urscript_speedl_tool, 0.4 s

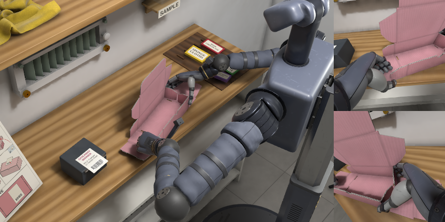R 101 1368 1461, -39 61 -69, -88 -1 48, 96, tips 14 -12 122, 22 113 119, 5 111 124, -12 104 121, -28 103 103. L 18 1375 1212, 22 85 49, 87 6 -48, 30, tips 15 -24 125, 21 -69 125, 4 -69 125, -12 -70 121, -28 -72 110. Base. Camera 2268, 3 70 71, 100 -5 0

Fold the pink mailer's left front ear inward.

speedl(in_tool([0.000, 0.000, 0.000, 0.00, 0.00, 0.00]), a=5) # right
rq_move(5) # right
set_thumb([0.002, -0.006, -0.001]) # right
set_index([-0.002, 0.001, -0.001]) # right
set_middle([-0.001, 0.006, 0.000]) # right
set_ring([0.000, 0.000, 0.000]) # right
set_little([0.000, 0.000, 0.000]) # right
speedl(in_tool([0.028, -0.076, 0.036, 0.00, -0.01, 0.00]), a=5) # left
rq_move(174) # left
set_thumb([0.000, 0.000, 0.000]) # left
set_index([0.000, 0.000, 0.000]) # left
set_middle([0.000, 0.000, 0.000]) # left
set_ring([0.000, 0.000, 0.000]) # left
set_little([0.000, 0.000, 0.000]) # left
set_base([0.000, 0.000, 0.000])
